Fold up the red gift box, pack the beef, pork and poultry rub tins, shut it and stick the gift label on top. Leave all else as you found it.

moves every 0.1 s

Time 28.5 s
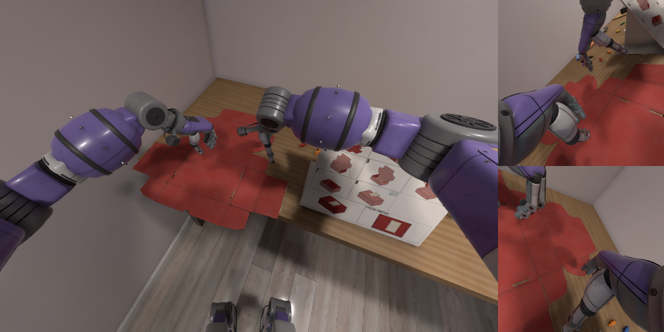C554 R519615351520597487484517597096t515488623i521606624m505606626r487607622e579554296 L468614351500600500429500430020t515471625i521435625m504435625r488435622e405570276 E501554

R528500496500503500500 L528499502500503500500 B501512517
R530500496500503500500e522495491 L530500502500504500500 B501513519
R531500496500504500500 L531500502500504500500e517502514 B501514519
R533500495499504499500 L533500501500504500500 B501515520
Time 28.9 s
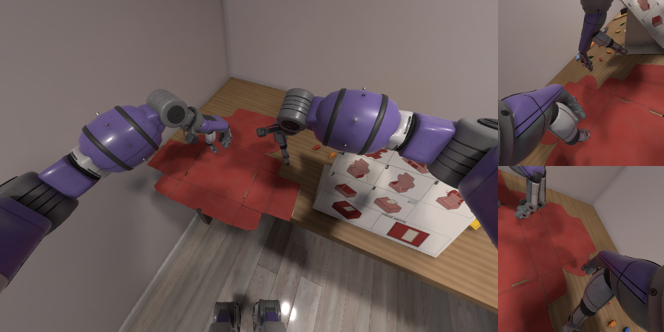C554 R531615349519597486489516598096t515488623i521606624m505606626r487607622e589552292 L480614351500600500425500434020t515471625i521435625m504435625r488435622e412571282 E501554

R534500493499504500500 L534500501501504500500 B501516521
R535500492500505500500 L537500500501504500500 B501517523
R535500492500505500500 L536500500500504500500 B501517523
R537500491500504500500 L537499499500505500500 B501517523
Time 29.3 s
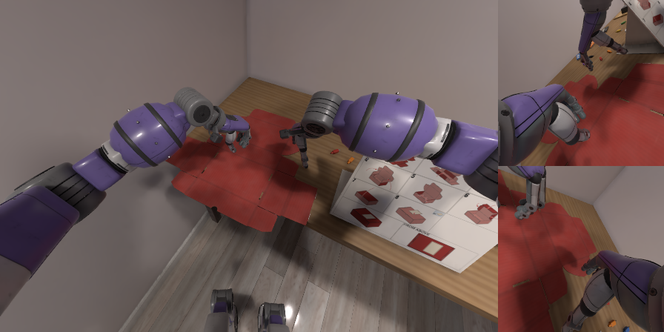C554 R546615346518597484495517598096t515488623i521606624m505606626r487607622e599551285 L496614352500600500421500438020t515471625i521435625m504435625r488435622e422573287 E501554

R538500490500504500500 L538499499500505500500 B501517523
R537500490500505500500e522491480 L539500497500505500500 B501517523
R536500490500505500500 L537500497500505499500 B501517523
R536500489499505500500 L537500497500505499500 B501517524
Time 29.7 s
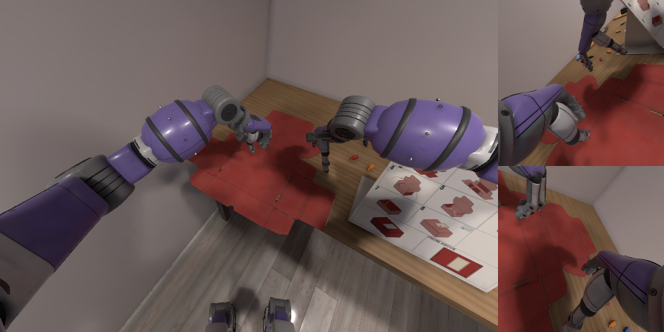C554 R562615342517597484502516599096t515488623i521606624m505606626r487607622e609548276 L512613351500600500417500445020t515471625i521435625m504435625r488435622e434573292 E501554

R534501488499504500500 L535501496500504500500 B501517523
R533500488500504499500 L535499496501504500500 B501516522
R532500488500504500500 L534500495501504500500 B501515520
R531499489500504500500 L532500494500504500500 B501515520
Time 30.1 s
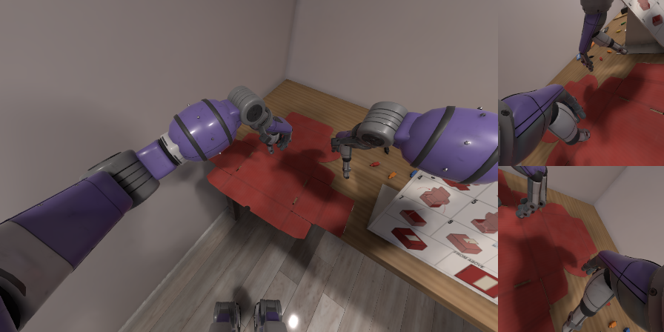C554 R576615337516597482508517598096t515488623i521606624m505606626r487607622e616546266 L527614349500600500413500450020t515471625i521435625m504435625r488435622e446573295 E501554

R529500489500504500500 L530500495500503500500 B501514519
R526500489500504500500 L528500495500503500500 B501513518
R525500489500503500500 L527500495500503500500 B501512517
R522500490500503500500 L524499495500503500500 B501511515
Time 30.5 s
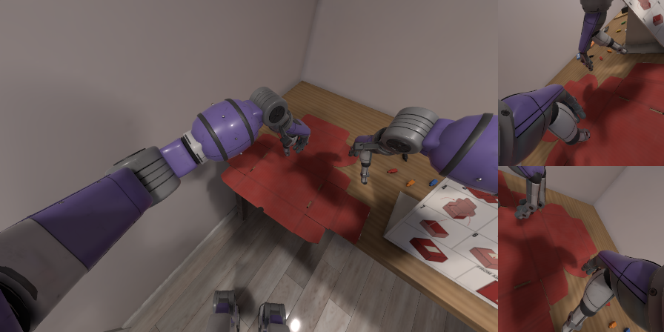C554 R587615332515597481513517598096t515488623i521606624m505606626r487607622e621543258 L539614347500600500411500454020t515471625i521435625m504435625r488435622e456572296 E501554

R520501491500503500500 L521500495500503500500 B500510513
R517500492500502500500 L518500496 B500509511
R515500493500502500500 L515500496501502499500 B500507510
R512500494 L513499496 B501506509
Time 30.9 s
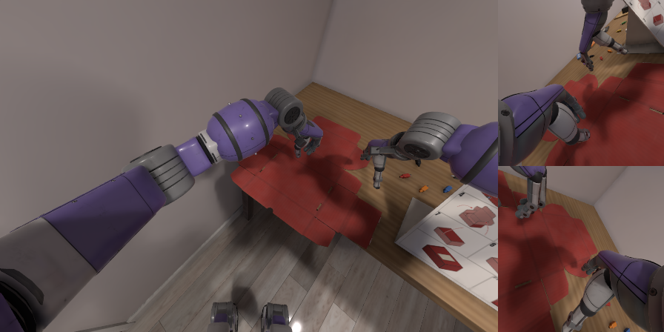C554 R595615328514597481517517597096t515488623i521606624m505606626r487607622e623541252 L547614345500600500410500457020t515471625i521435625m504435625r488435622e462571296 E501554

R509500496500501500500 L510501498500501500500 B501505507
R506500497500501500500 L507500499 B501504504
R504500498 L504500499500501500500 B500502502
hold
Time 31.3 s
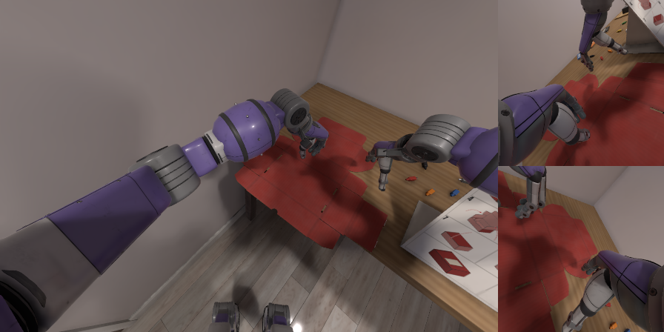C554 R598615327514597481518517597096t515488623i521606624m505606626r487607622e624540250 L550614344500600500409500459020t515471625i521435625m504435625r488435622e465570296 E501554

hold
hold
hold
hold
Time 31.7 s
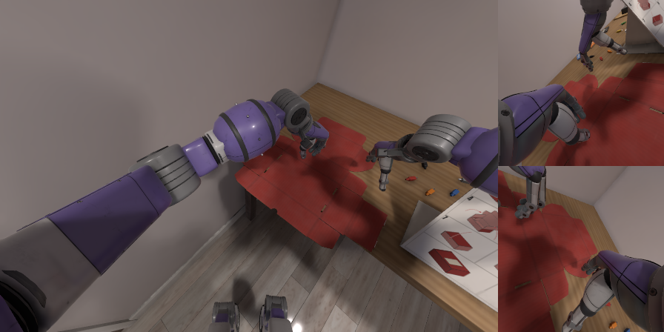C554 R598615327514597481518517597096t515488623i521606624m505606626r487607622e624540250 L550614344500600500409500459020t515471625i521435625m504435625r488435622e465570296 E501554

hold
hold
R512502513 L486506485503501494500
R525504527 L471511469505502488500
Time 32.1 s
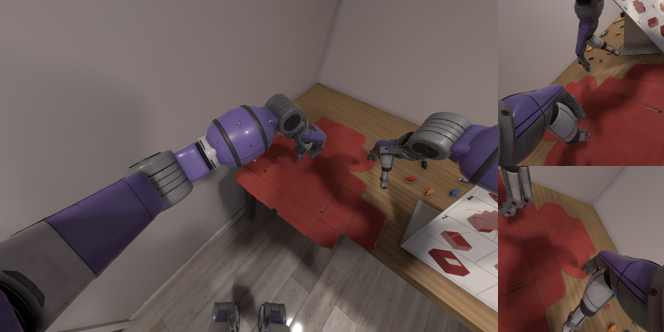C554 R601616330514597480518517597096t515488623i521606624m505606626r487607622e623541251 L546615340506600503409506460020t515471625i521435625m504435625r488435622e460573295 E501554

R529504533 L463515461506503485500
R529504533 L464513461506503485500
R531505533 L466516462505503486500
R531504533 L470520466505502487500
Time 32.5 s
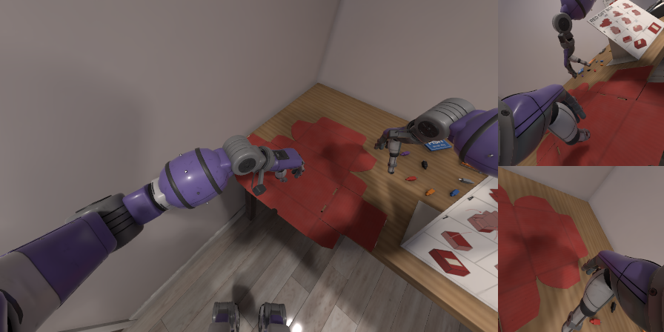C554 R614617344514597480518517597096t515488623i521606624m505606626r487607622e620544259 L532621325527596511411529465021t515471625i521435625m504435625r488435622e435587279 E501554

R530504533 L481528478503502492500
R530505533500501500500 L492532490501501497500
R531505534 L498523498
R528505532
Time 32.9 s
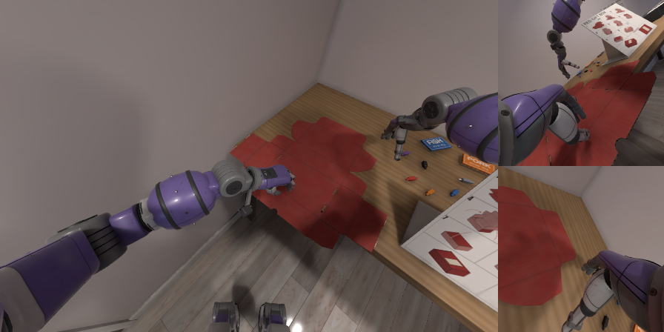C554 R627619358513597479519518597096t515488623i521606624m505606626r487607622e612547271 L529631321532594513412534466021t515471625i521435625m504435625r488435622e428591271 E501554

R518503519
hold
hold
R501500500
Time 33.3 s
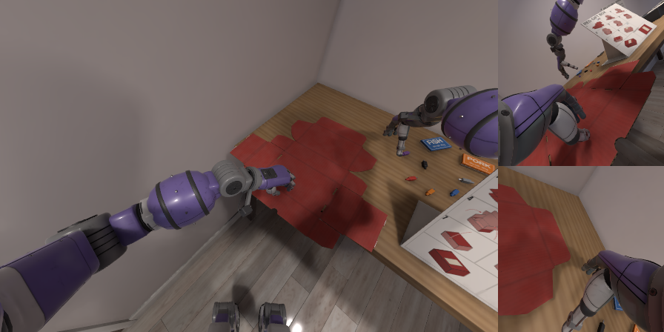C554 R630620361513597480519518597096t515488623i521606624m505606626r487607622e608549277 L529631321531594513412534466021t515471625i521435625m504435625r488435622e428591271 E501554

hold
hold
Rt499494498i500499500m499494500r500494500
Rt498485493i501495501m499482501r500485503
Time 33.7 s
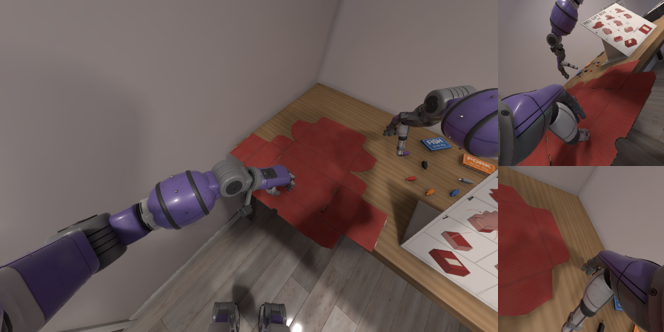C554 R630620361513597480519517597096t515485622i521605625m504603626r488603622e607549277 L529631321531594513412534466021t515471625i521435625m504435625r488435622e428590271 E501554

Rt498484492i501482504m499482501r498482503
Rt499489494i503482503m499486501r496482501
Ri502482502m500483497r498482500
Ri501482500m500483497r500483499
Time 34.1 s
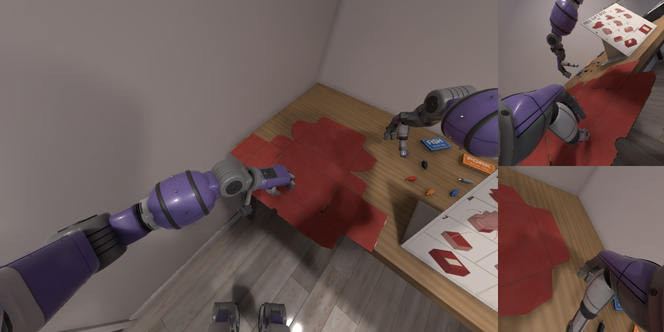C554 R630620361513597480519517597095t513471615i524583628m503579625r485579624e608549277 L529631321531594513412534466021t515471625i521435625m504435625r488435622e428590271 E501554

Ri499482499m501483496r502483497
Ri498482498m501484495r502483496
Ri498483496m501485493r502484495
Ri498483495m501485493r502485494
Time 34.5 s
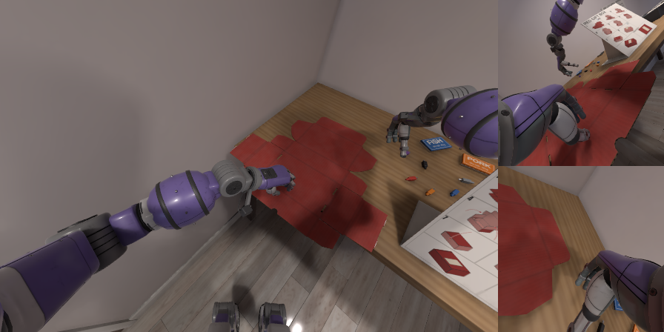C554 R630620361513597480519517597073t513471615i522560625m504559618r487558619e607549277 L529631321531594513412534466021t515471625i521435625m504435625r488435622e428590271 E501554

Ri499484494m501486492r502485493
Ri499485493m500487492r502486492
R500501500i499489494m500488492r502487491 L500501500
R500508500i499493495m499490493r501491492 L501506500
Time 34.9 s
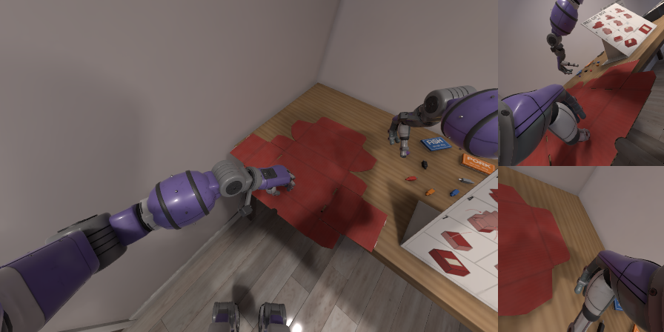C554 R630620361513597480519517597056t513471615i520542617m505542609r490540609e607549277 L529632321531594513412534466021t515471625i521435625m504435625r488435622e428591271 E501554

R500515499i500496496r501494493 L501512500
R500519499i500497496m501497498r500497494 L501516500
R500519500i500497496 L500514500
R500519500i499497496 L500510500
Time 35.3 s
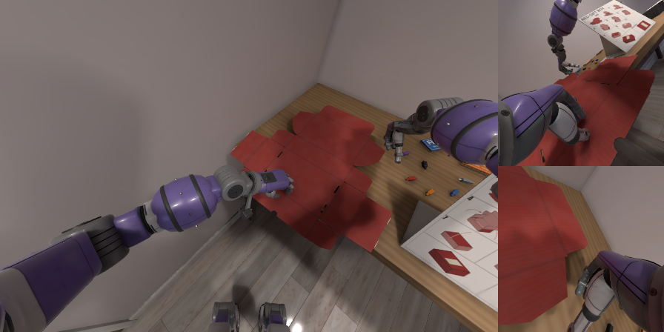C554 R630628361513597480519518597052t513471615i520538612m506538606r490536601e605552278 L529637321531594513412534466020t515470625i521435625m504435625r488435622e429591270 E501554

R500517500i500498496 Lt500501500
R500511499i500498496
R498504500i500499498 Lt500502500
R492500498
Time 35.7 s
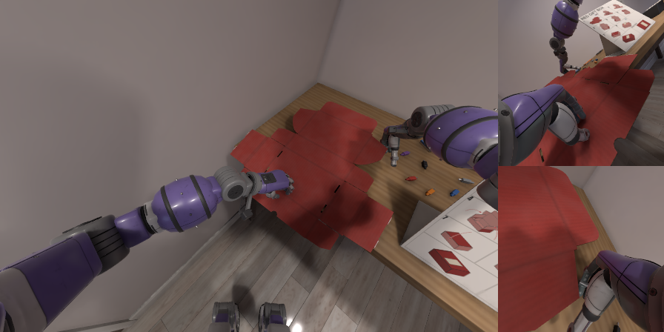C554 R629632361513597480519517597051t513471615i520535607m506538606r490536601e602555280 L529638321531594513412534466020t515470624i521435625m504435625r488435622e429591270 E501554

R485499495e512493490
R482499494 Lt500503500
R483498494
R488497498
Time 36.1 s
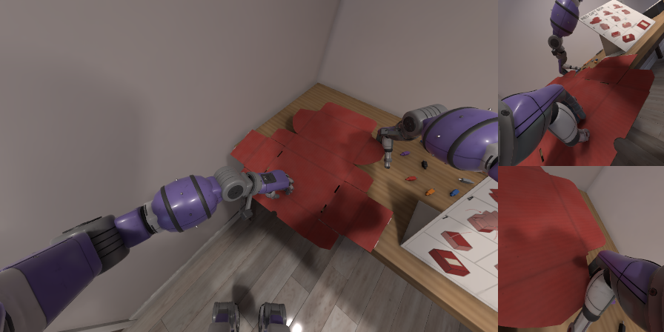C554 R622631358514597480519517597051t513471615i520535607m506538606r490536601e607553276 L529638321531594513412534466020t515470624i521435625m504435625r488435622e429591270 E501554

R494495502 L501498501
R497493502 L504486505500500499500
R498493500 L508474511501500497500
L516475522503499491500t500500501
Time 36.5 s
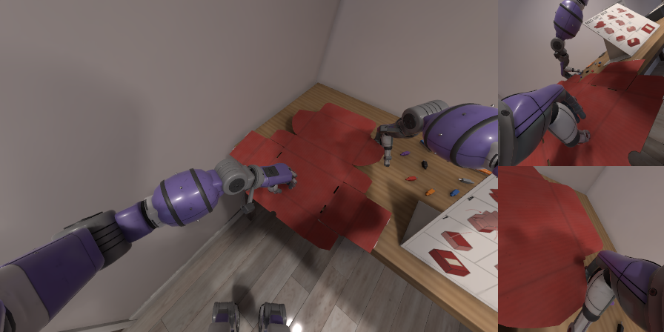C554 R621629359513597480519517597051t513471615i520535608m506538606r490536601e608552275 L532631324534593514413537467022t515473624i521435625m504435625r488435622e430590272 E501554

L521486528505499487500t500499500
R500500500 L520496529506498486500
L515501523505498488500
L511505519504498491500e512494512
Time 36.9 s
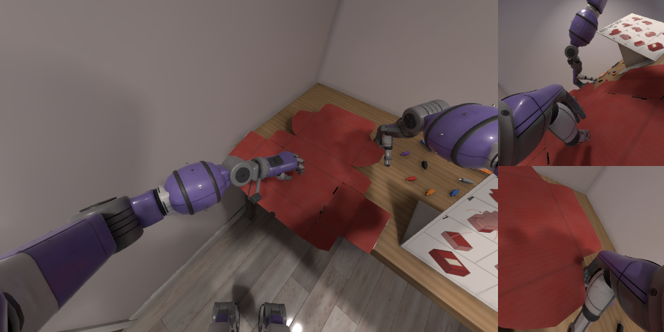C554 R621629359513597480519518597051t513471615i520535608m506538606r490536601e608551275 L540629335550584521422554468021t515472624i521435625m504435625r488435622e435587279 E501554

L506510513503499495500e513503501
L503515504501499498500
L500515500
Ri500500499 L500511499500500500500
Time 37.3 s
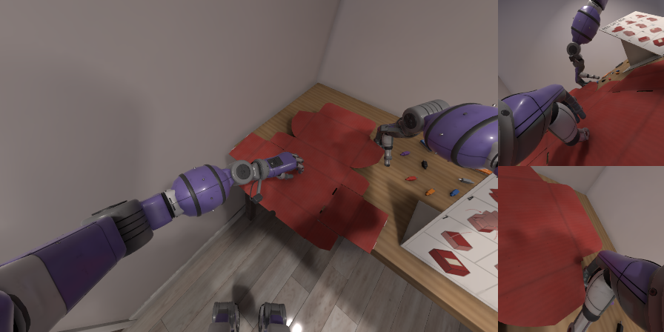C554 R621628359513597480519517597051t513471615i520536608m506538606r490536601e608551275 L541633337553582523425558468017t516468623i521435625m504435625r488435622e440589278 E501554

L500509499
Ri500499498 Lt500505502
Ri501498498 Lt499508503
Ri501497497 Lt499510503
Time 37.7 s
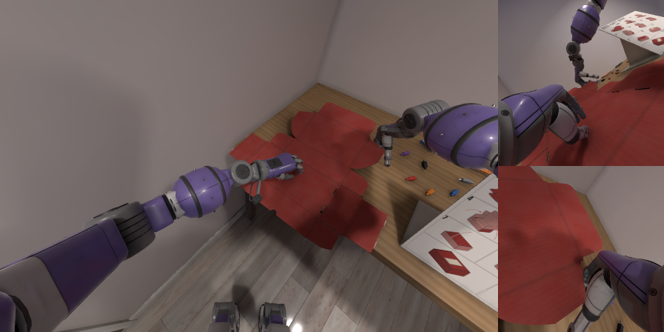C554 R621629359513597480519517597051t513471615i520536607m506538606r490536601e608551275 L541634337553582522425557468014t516465623i521435625m504435625r488435622e441590277 E501554

Ri500496498 Lt499511503
Lt499512503
Ri499497499 Lt499514503
Ri499498499 Lt498514503
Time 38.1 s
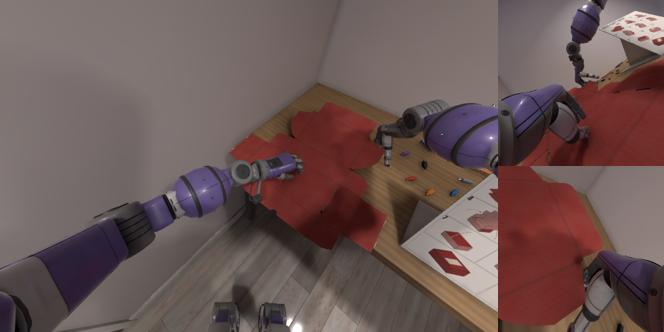C554 R621629359513597480519517597050t513471615i520534607m506538606r490536601e608551275 L541634338553582523425558468015t516466623i521435625m504435625r488435622e441590277 E501554

R499497499i499500500 Lt498515503
R493483494i499501500 Lt498516503
R487468488501500502500i500502500 Lt498517502
R482461484501501504500i500502499 Lt498517502
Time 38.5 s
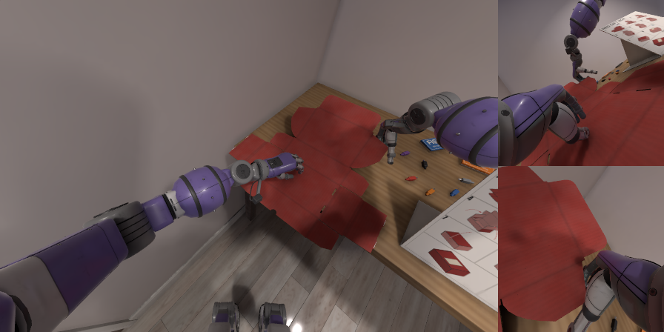C554 R617620355512597481519517597051t513471615i519537608m506538606r490536601e612548271 L541633338553582523425558468017t516467624i521435625m504435625r488435622e441590277 E501554

R480463481500501505500i501500498 Lt498518502
R479465479500501506500i501498497 Lt498518502
R478468477501501507500i500496497 Lt498519502
R476473474501500507500i501494497 Lt498519502
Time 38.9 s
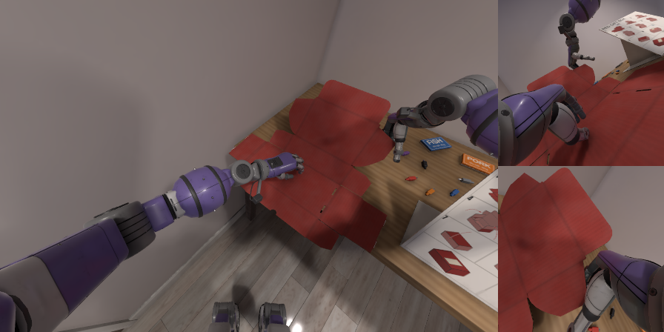C554 R608605346503598483519516597051t513471615i520536607m506538606r490536601e620541260 L542633338553582523425558468018t515468623i521435625m504435625r488435622e441590277 E501554

R474476472500498506500i500494497 Lt498520503
R472480469500496505500i500495498 L499506498
R471484468500495504500i499497500 Lt498521503
R470489467499494502500i499500501 Lt498521502
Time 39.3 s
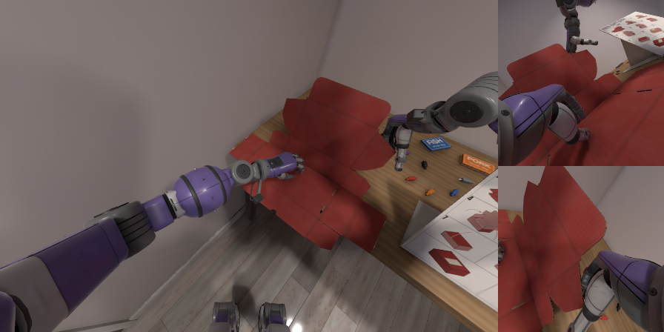C554 R596597333498599484512516598049t513471615i520532607m506538606r490536601e625536250 L542633338553581523425558468019t515469624i521435625m504435625r488435622e441590277 E501554

R469494466499494501500i499503501
R470499466499493501500i500505500 Lt498521502
R469503466499493501500i501507501 Lt498522502
R470509467499493500500i501505500
